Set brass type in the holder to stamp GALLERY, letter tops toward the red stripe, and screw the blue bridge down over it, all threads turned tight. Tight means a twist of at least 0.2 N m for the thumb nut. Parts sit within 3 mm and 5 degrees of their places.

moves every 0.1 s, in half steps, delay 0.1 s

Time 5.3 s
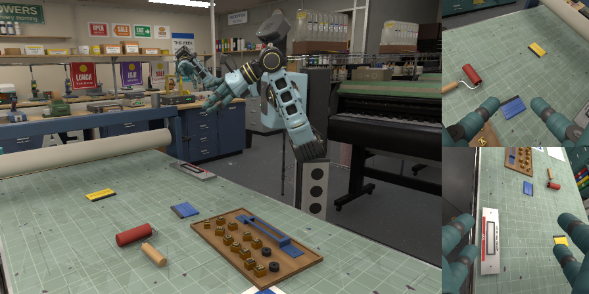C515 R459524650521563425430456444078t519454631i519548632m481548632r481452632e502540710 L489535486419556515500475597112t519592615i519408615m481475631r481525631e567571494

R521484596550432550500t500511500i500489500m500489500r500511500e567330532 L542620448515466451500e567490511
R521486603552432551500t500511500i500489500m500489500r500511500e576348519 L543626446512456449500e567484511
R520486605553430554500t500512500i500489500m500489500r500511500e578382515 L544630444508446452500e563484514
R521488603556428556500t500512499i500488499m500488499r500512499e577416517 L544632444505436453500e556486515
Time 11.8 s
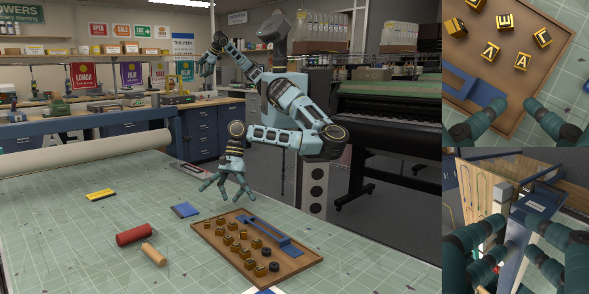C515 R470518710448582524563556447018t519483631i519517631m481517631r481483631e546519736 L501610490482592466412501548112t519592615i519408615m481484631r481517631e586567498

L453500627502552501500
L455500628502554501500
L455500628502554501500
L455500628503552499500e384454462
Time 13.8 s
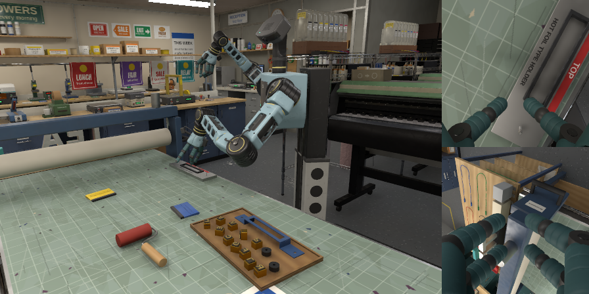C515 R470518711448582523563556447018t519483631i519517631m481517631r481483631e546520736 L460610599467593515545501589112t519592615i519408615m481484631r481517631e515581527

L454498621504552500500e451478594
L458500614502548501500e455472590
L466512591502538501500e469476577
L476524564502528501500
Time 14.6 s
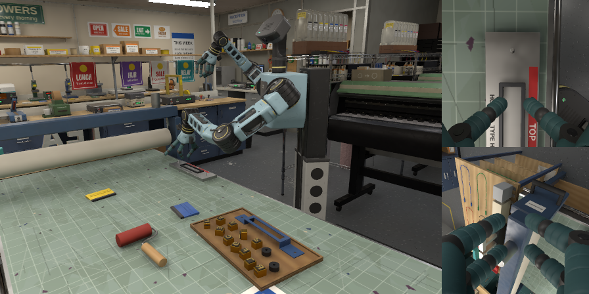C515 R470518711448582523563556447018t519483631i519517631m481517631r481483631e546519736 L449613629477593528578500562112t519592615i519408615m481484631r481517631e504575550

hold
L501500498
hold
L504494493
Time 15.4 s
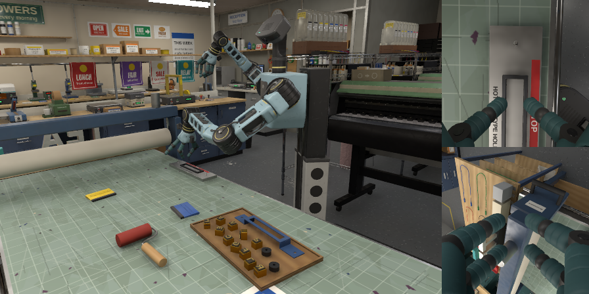C515 R470518711448582523564556447018t519483631i519517631m481517631r481483631e546519736 L451611625476593528577500564112t519592615i519408615m481484631r481517631e504576547

L542496382491484491500e530514416
L544498374490482490500e536512413
L545500372490482490500e540506415
L545500372490482490500e544498412
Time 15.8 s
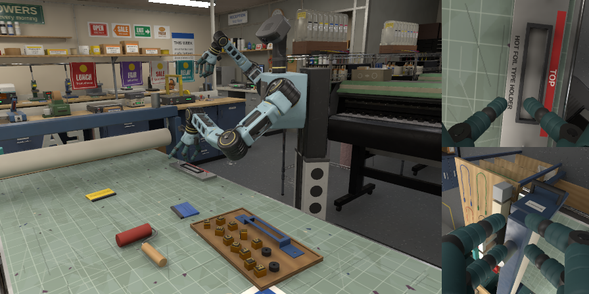C515 R470518711448582523564556447018t519483631i519517631m481517631r481483631e546520736 L457610605479595521570500571112t519592615i519408615m481484631r481517631e509578533

L545500372491482488500e547494414
L546500370489482487500
L546500370489482487500
L546500370489482487500
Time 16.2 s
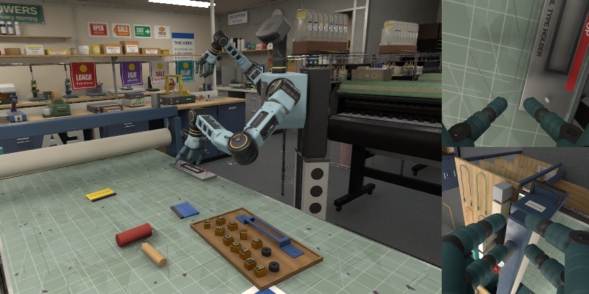C515 R470518711448582523564556447018t519483631i519517631m481517631r481483631e546520736 L465611583483597514563500578112t519592615i519408615m481484631r481517631e517577518

L546500370491480488500
L544500369492480486500
L544500369492480486500
L543500371492482486500e572446430
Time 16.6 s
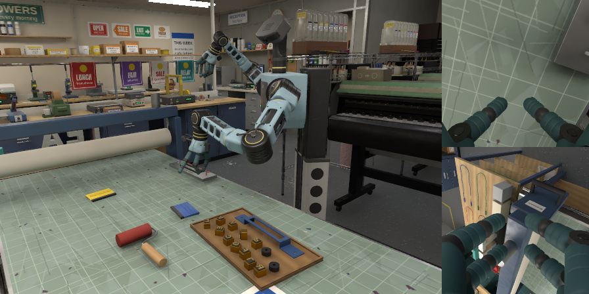C515 R470518711448582523564556447018t519483631i519517631m481517631r481483631e546520736 L472611561488599507553500585112t519592615i519408615m481484631r481517631e528571503

L545500372493482487500e574436436
L545500372493482487500
L546498370493482487500
L545498372493482487500
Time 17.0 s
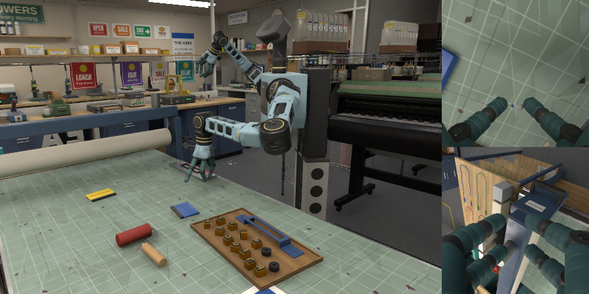C515 R470518710448582523564556447018t519483631i519517631m481517631r481483631e546520736 L480611539495600503544500590112t519592615i519408615m481484631r481517631e541560491

L545498372493482487500
L544498374493482487500
L545498372494482485500
L544498374494482485500
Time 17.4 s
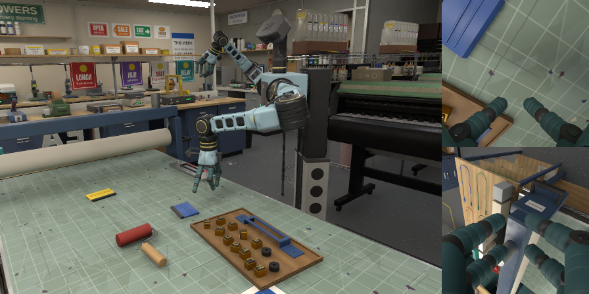C515 R470518710448582523564556447018t519483631i519517631m481517631r481483631e546520736 L488611517502600499534500594112t519592615i519408615m481484631r481517631e552540484

L545498372496482486500
L544498374495482488500
L545498372496482486500
L544498374496482486500
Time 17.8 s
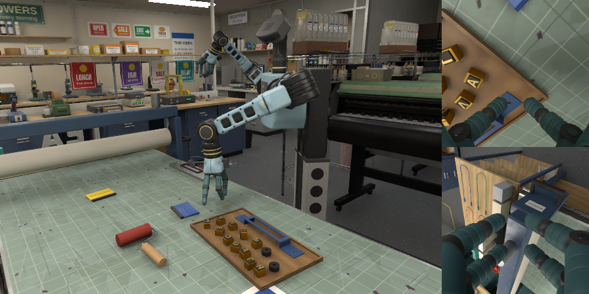C515 R470518710448582523564556447018t519483631i519517631m481517631r481483631e546520736 L495611495510599498524500597112t519592615i519408615m481484631r481517631e557523484

L544498374496482486500
L545504376496482486500
L544512378496482486500
L540524394498484487500
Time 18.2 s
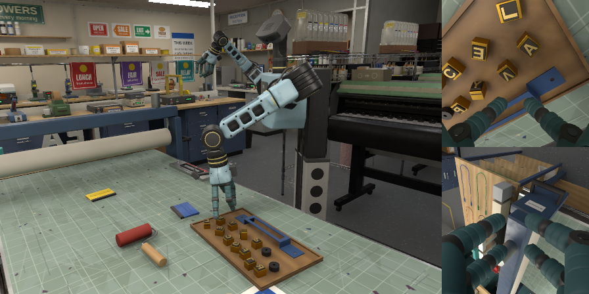C515 R470518710448582523564556447018t519483631i519517631m481517631r481483631e546520736 L502611473518598498513499599112t519592615i519408615m481484631r481517631e558519485

L530534421497488489500
L520536452
L510524478
L506512494
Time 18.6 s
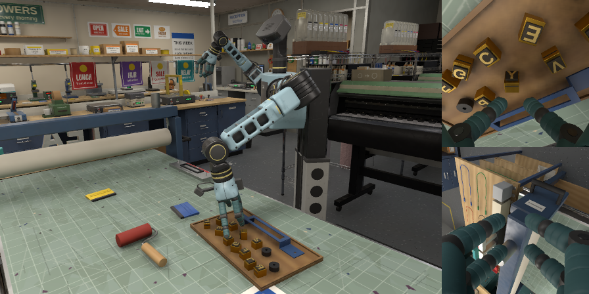C515 R470518710448582523564556447018t519483631i519517631m481517631r481483631e546520736 L507616459524597499506499600112t519592615i519408615m481484631r481517631e557525484

hold
hold
hold
Lm500492500r500508500
hold
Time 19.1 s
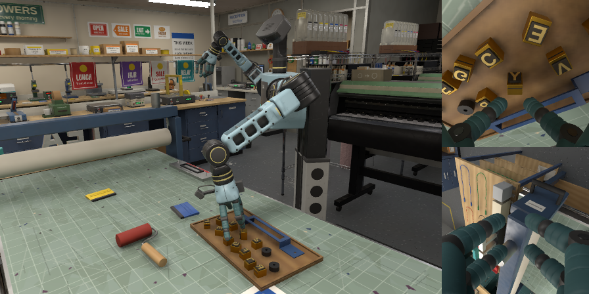C515 R470518710448582523564556447018t519483631i519517631m481517631r481483631e546520736 L507617459524597498506500600112t519592615i519408615m481484631r481517631e556526484

Lm500492500r500508500
Lr500504500
L502498501
hold
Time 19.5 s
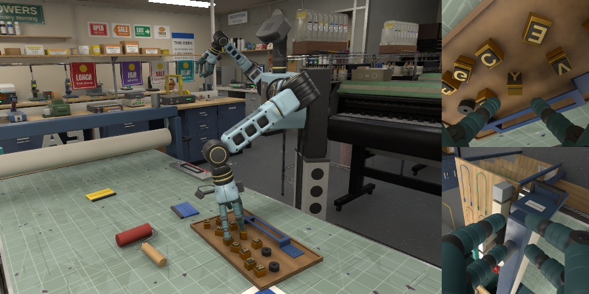C515 R470518710448582523564556447018t519483631i519517631m481517631r481483631e546520736 L507617459524597498506500600112t519592615i519408615m481475631r481525631e556526484

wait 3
L502506501500498500500
L503516499
L503532499
L503542499
L503540499
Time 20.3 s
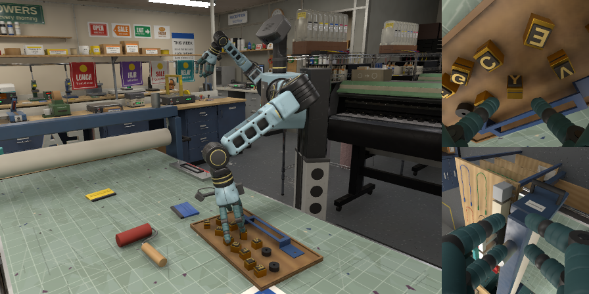C515 R470518710448582523564556447018t519483631i519517631m481517631r481483631e546520736 L507620459524597499505500600112t519592615i519408615m481475631r481525631e556528484

L502530501
L502516501
L502506501
hold
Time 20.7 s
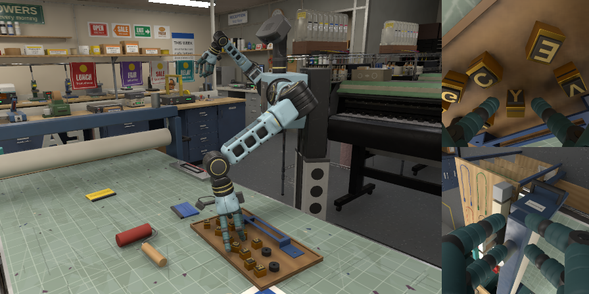C515 R470518710448582523564556447018t519483631i519517631m481517631r481483631e546520736 L508626459524597499505500600112t519592615i519408615m481475631r481525631e555532483

hold
Lm500508500r500493500
Lm500507501r500493501
Lm500507501
Lm500507500r500493500
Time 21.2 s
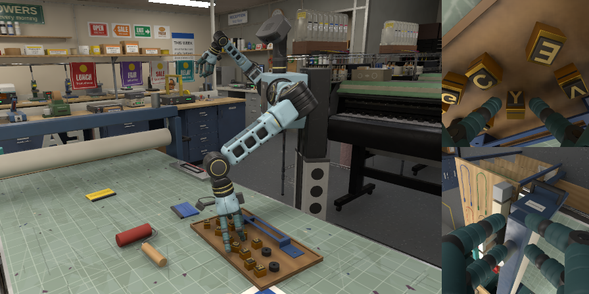C515 R470518710448582523564556447018t519483631i519517631m481517631r481483631e546520736 L508626459524597499505500600112t519592615i519408615m481479631r481521631e555532483

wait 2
Lm500505499r500494499
Lm500507498r500491498
Lm500509497r500490497
Lm500511496r500489497
Lm500512496r500488496
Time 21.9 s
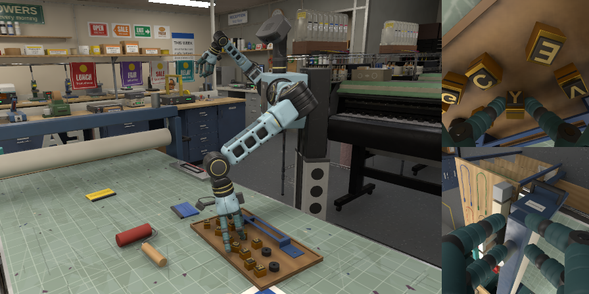C515 R470518710448582523564556447018t519483631i519517631m481517631r481483631e546520736 L508626459524597499505500600112t519592615i519408615m481484632r481515632e555532483

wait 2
L504488502
L504476502
L503452504499500502500
L501432507500500504500
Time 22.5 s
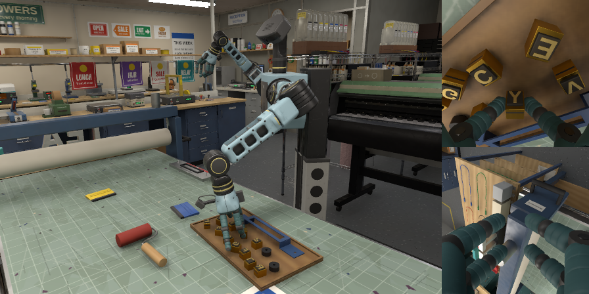C515 R470518710448582524564556447018t519483631i519517631m481517631r481483631e546520736 L508624459524597498505500600112t519592615i519408615m481484632r481515632e555531483

L495426527501504514500
L489434549503506527500
L485458578505508541500
L482476600505510553500
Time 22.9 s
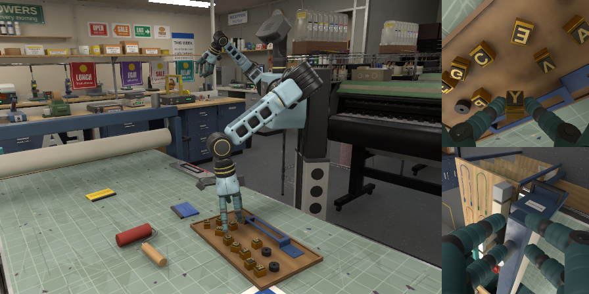C515 R470518710448582524563556447018t519483631i519517631m481517631r481483631e546520736 L506612464514599498508501600112t519592615i519408615m481484632r481515632e558519485

L480490612508512561500
L478496616508512564500
L476500615511512563500
L474502614512512561500
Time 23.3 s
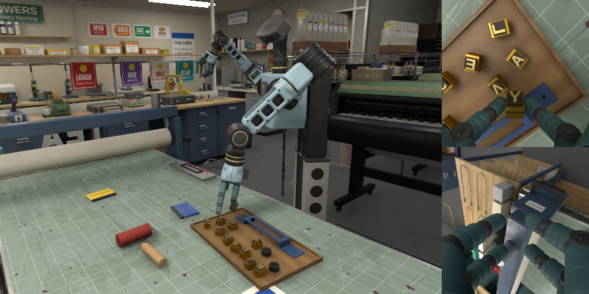C515 R470518710448582524564556447018t519483631i519517631m481517631r481483631e546520736 L501611482480598502515501599112t519592615i519408615m481484632r481515632e567506490

L477500599513512555500
L482500583511510547500
L484500571510508540500e442466509
L484502575511508538500e418470508
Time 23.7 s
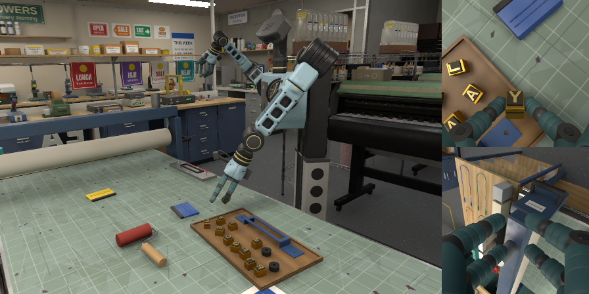C515 R470518710448582523564556447018t519483631i519517631m481517631r481483631e546520736 L497611498451587509520501598112t519592615i519408615m481484632r481515632e571503492

L480504591513510546500
L476504603513512555500
L476504610516512561500
L475508612518512562500
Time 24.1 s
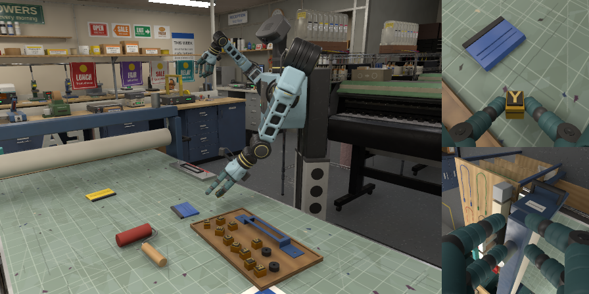C515 R470518711448582523564556447018t519483631i519517631m481517631r481483631e546520736 L492611514430569519526500597112t519592615i519408615m481484632r481515632e560501492

L474518614520512563500
L473530608518512558500
L478540595516512550500
L484546571514508537500
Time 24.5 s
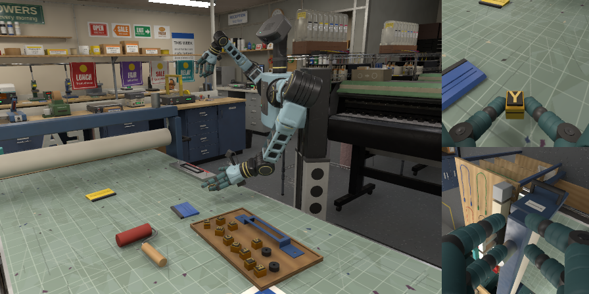C515 R470518710448582523564556447018t519483631i519517631m481517631r481483631e546520736 L487614533413538530533500595112t519592615i519408615m481484632r481515632e558524484

L492548544508506523500
L497542521
L501532507501502503500
L501520503
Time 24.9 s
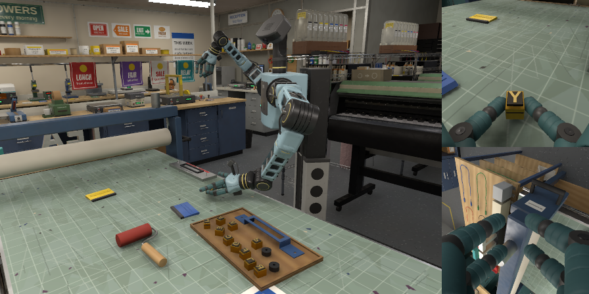C515 R470518710448582523564556447018t519483631i519517631m481517631r481483631e546520736 L485621540409524535536500593112t519592615i519408615m481484632r481515632e557544484

L502510501
hold
L503500499
hold
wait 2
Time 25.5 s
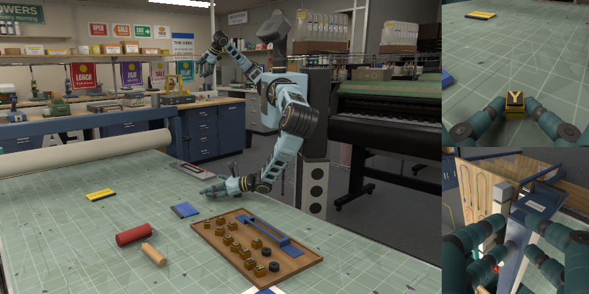C515 R470518710448582523564556447018t519483631i519517631m481517631r481483631e546520736 L485623540409524535536500593112t519592615i519408615m481484632r481515632e557547484

Lm500494500r500504500
Lm500493500r500507500
Lm500494499r500506499
Lm500494499r500506499
Lr500505500
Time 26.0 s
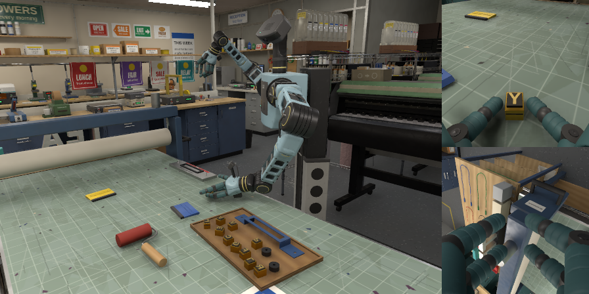C515 R470518710448582523564556447018t519483631i519517631m481517631r481483631e546520736 L485623540409524535536500593112t519592615i519408615m481478632r481521632e557547484

Lm500498500r500503500
hold
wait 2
L502484501
L502468501500498500500
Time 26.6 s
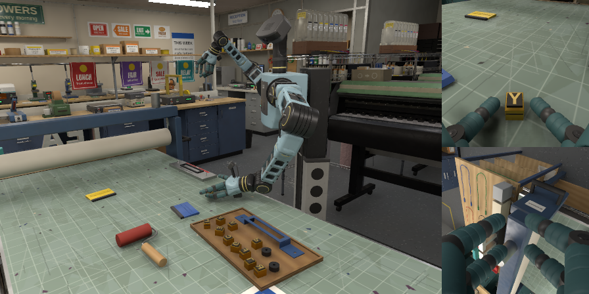C515 R470518710448582523564556447018t519483631i519517631m481517631r481483631e546520736 L485623540409524535536500593112t519592615i519408615m481476631r481524631e557547484

L502454501499490497500
L500450500498478492500
L497460501496452482500
L495476502497426469500
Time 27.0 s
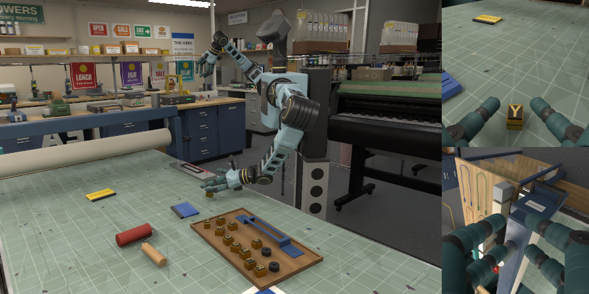C515 R470518710448582523563556447018t519483631i519517631m481517631r481483631e546520736 L485616540408527527528500596112t519592615i519408615m481476631r481524631e557541483

L496490503502400455500
L499498502507386445500
L499502502518380442500
L500502504524384444500
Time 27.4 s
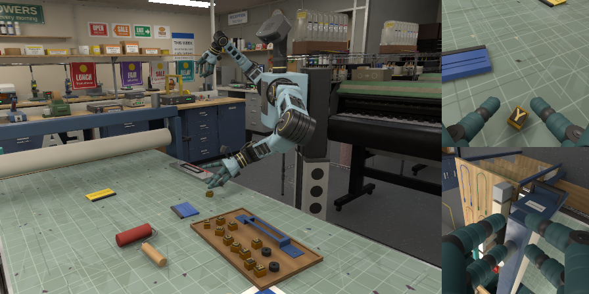C515 R470518710448582523564556447018t519483631i519517631m481517631r481483631e546520736 L483614538417550475470498595112t519592615i519408615m481476631r481524631e555552486

L502500505522408460500
L502496505519436474500
L502496501515456485500e461532533
L499498497512464491500e463512521
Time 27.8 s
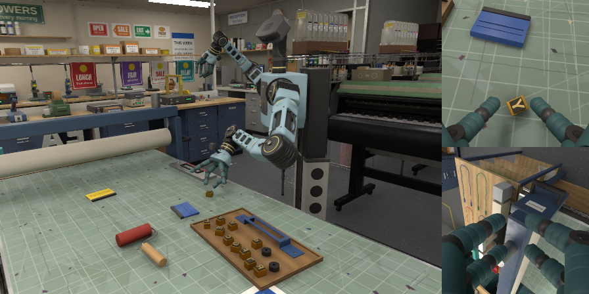C515 R470518711448582523564556447018t519483631i519517631m481517631r481483631e546520736 L484615539452571449427500568112t519592615i519408615m481476631r481524631e546575498

L496498503513470493500e445486509
L496498500511470492500e424448493
L497498496511468492500e424438488
L498502492512464491500e444450494
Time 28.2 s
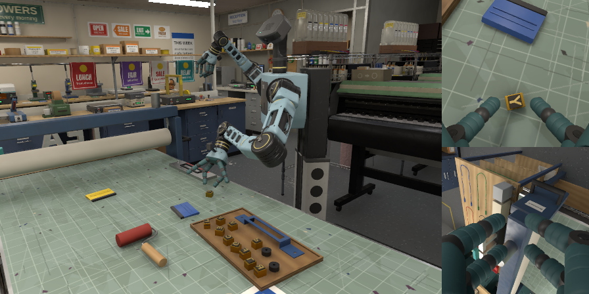C515 R470518710448582523563556447018t519483631i519517631m481517631r481483631e546520736 L484615539465577446416499554112t519592615i519408615m481476631r481524631e537574500

L499508493514464492500e468474501
L499506497512474495500e482488504
hold
L501500498503496499500
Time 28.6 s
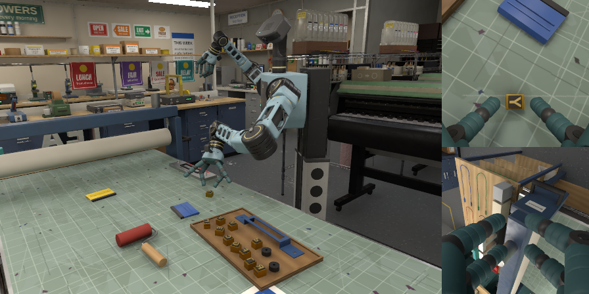C515 R470518711448582523563556447018t519483631i519517631m481517631r481483631e546520736 L484616538478581446407500537112t519592615i519408615m481476631r481524631e529567499

hold
hold
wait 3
L504500497
hold
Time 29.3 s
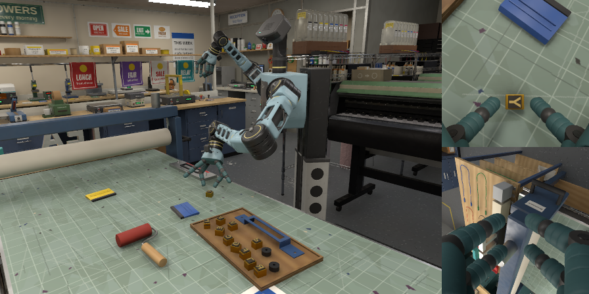C515 R470518711448582523564556447018t519483631i519517631m481517631r481483631e546520736 L484616538479582446407500536112t519592615i519408615m481476631r481524631e529567499

hold
hold
L500506500
L498514499
L500528500
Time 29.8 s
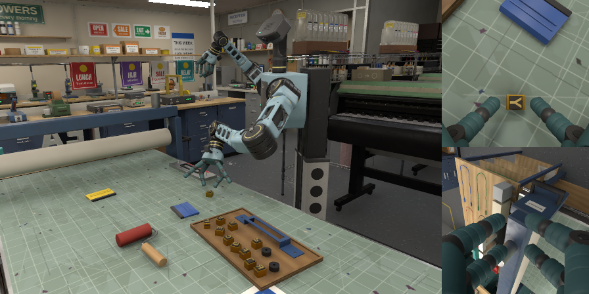C515 R470518710448582523564556447018t519483631i519517631m481517631r481483631e546520736 L484616538479582446407500536112t519592615i519408615m481476631r481524631e529567499

L501538498
L503538499
L501528498
L501516498
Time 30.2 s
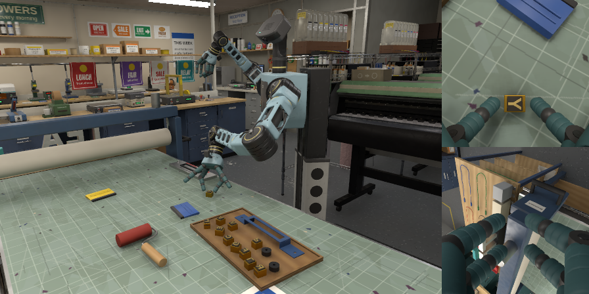C515 R470518711448582523564556447018t519483631i519517631m481517631r481483631e546520736 L483622538479582446407500536112t519592615i519408615m481476631r481524631e530568500

L503506499
hold
hold
hold
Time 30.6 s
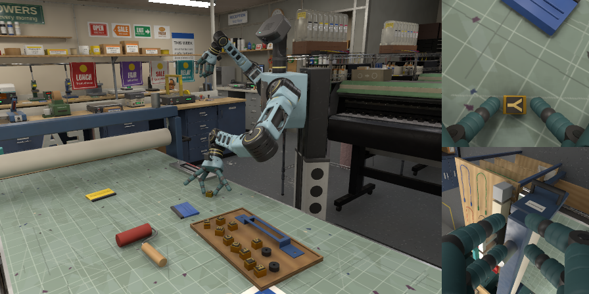C515 R470518711448582523564556447018t519483631i519517631m481517631r481483631e546520736 L483624538479582446407500536112t519592615i519408615m481476631r481524631e530569500

Lm500508500r500492500
hold
hold
hold
Lm500506499r500494499
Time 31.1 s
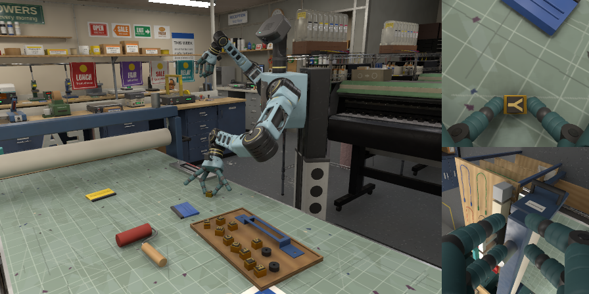C515 R470518711448582523564556447018t519483631i519517631m481517631r481483631e546520736 L483624538479582446407500536112t519592615i519408615m481481632r481519632e530569500

Lm500508498r500492498
Lm500510497r500490497
Lm500511496
Lm500512496r500490496
Lm500512496r500489496
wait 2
L501488498
L502472501500498500500
L499448506500492500500e475478500
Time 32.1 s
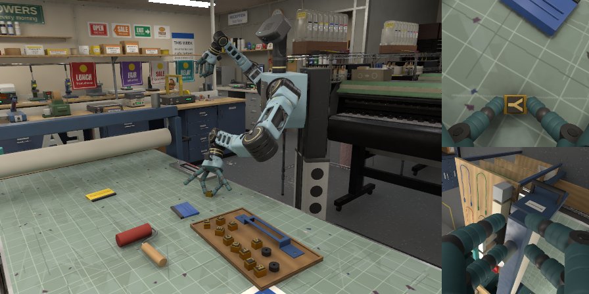C515 R470518710448582523564556447018t519483631i519517631m481517631r481483631e546520736 L483623538479582446407500536112t519592615i519408615m481482632r481519632e530569500

L496430516502482501500e441442504
L487434532500462500500e398408524
L480446544500440500500e380398548
L473462558498418499500e382416574
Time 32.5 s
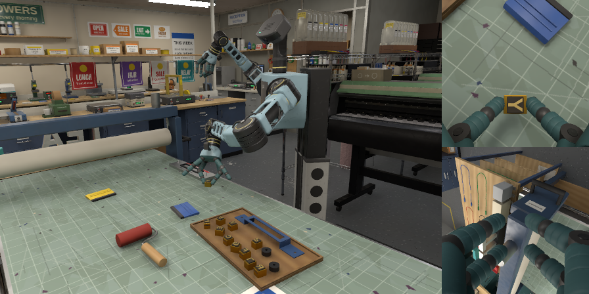C515 R470518710447582524563556447018t519483631i519517631m481517631r481483631e546520736 L482613541486582445403499524112t519592615i519408615m481482632r481519632e522561500

L464476574500394500500e395442595
L460488590501376498500e405452610
L458494598500366500500e421450612
L458496598500364500500e441448600
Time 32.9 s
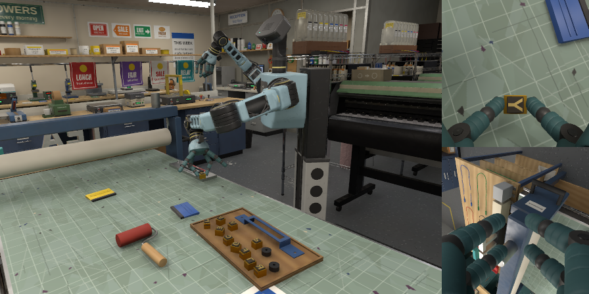C515 R470518711448582524563556447018t519483631i519517631m481517631r481483631e546520736 L477610554522582447408500462112t519592615i519408615m481482632r481519632e503549515

L456496597501362503500e458464584
L457496595503362504500e476492560
L458498593503362504500e489514537
L461500593503362504500e497522514
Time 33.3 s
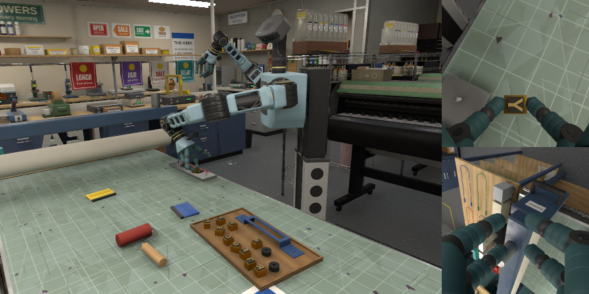C515 R470518711448582523563556447018t519483631i519517631m481517631r481483631e546520736 L470609572554582479465499406112t519592615i519408615m481482632r481519632e494543531

L463500592502362501500
L465500593502362501500
L465500593502362501500
L467500594502362501500
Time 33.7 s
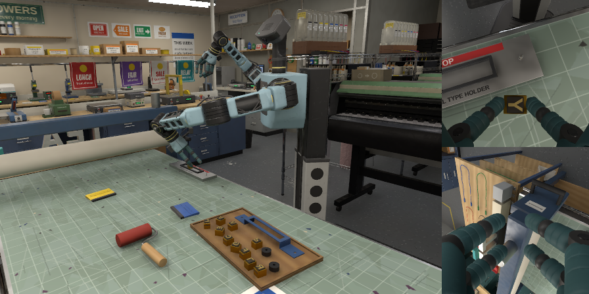C515 R470518711448582523564556447018t519483631i519517631m481517631r481483631e546520736 L463609589552582524544499410112t519592615i519408615m481482632r481519632e494546531

L467500594503362504500
L469498595503362504500e522496451
L469498597503362504500e507476474
L472498597503364504500
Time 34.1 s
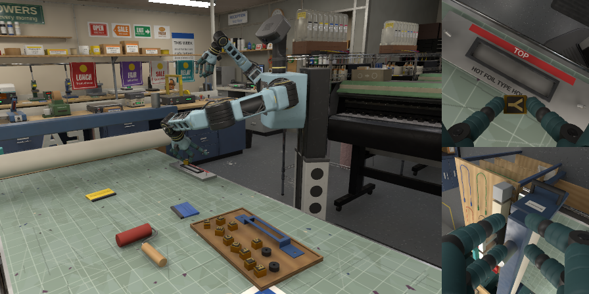C515 R470518711448582523564556447018t519483631i519517631m481517631r481483631e546520736 L456609607517583553596499471112t519592615i519408615m481482632r481519632e498548523

L476496594505374503500
L480498587505386503500e476480553
L485510569505410503500e479508559
L490522552504434505500
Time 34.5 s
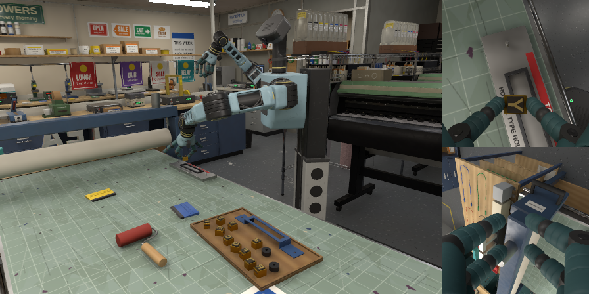C515 R470518711448582523564556447018t519483631i519517631m481517631r481483631e546520736 L451610622477583550590499543112t519592615i519408615m481482632r481519632e495541527

L494520528503462504500
hold
L502502501501496503500
hold
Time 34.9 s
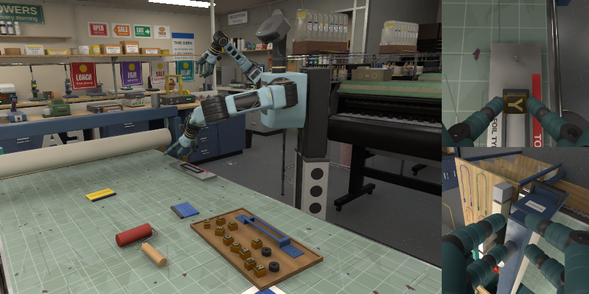C515 R470518711448582523564556447018t519483631i519517631m481517631r481483631e546519736 L449613627465582544578500563112t519592615i519408615m481482632r481519632e493545534

hold
L504506497503500504500
L504514497504500505500
L504520497504500505500
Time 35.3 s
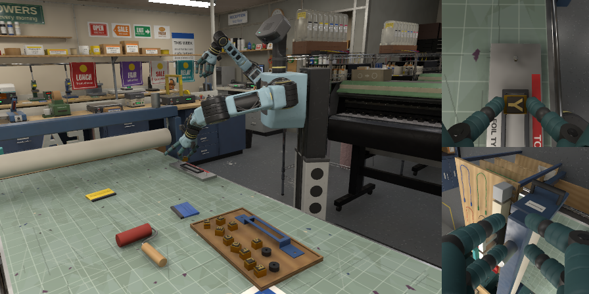C515 R470518711448582523564556447018t519483631i519517631m481517631r481483631e546520736 L449613628464581545578500563112t519592615i519408615m481482632r481519632e494545534

L504520497
L503514499
L503506499
hold
